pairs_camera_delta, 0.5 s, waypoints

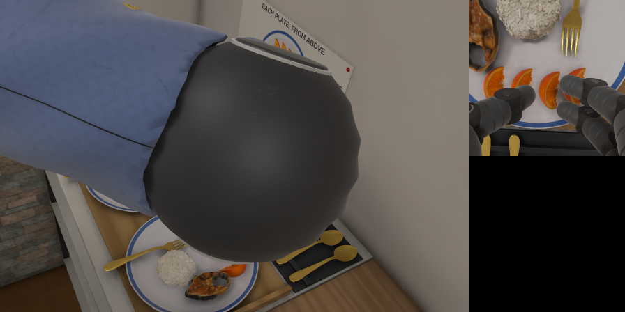R -41 134 885, -12 74 66, -50 -62 61, 23, tips 0 -24 177, 15 22 178, -15 22 178. Base. Camera 771, 12 -74 -66

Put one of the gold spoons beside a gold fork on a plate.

position x=+182 y=-11 z=+63 rotation rx=-0.1 ry=+0.3 rz=-0.3 grip=+1 thumb thumb_x=+0 thumb_y=+0 thumb_z=+0 index index_x=+0 index_y=+0 index_z=+0 middle middle_x=+0 middle_y=+0 middle_z=+0 | base forward=+0 left=+0 turn_left=+0.0
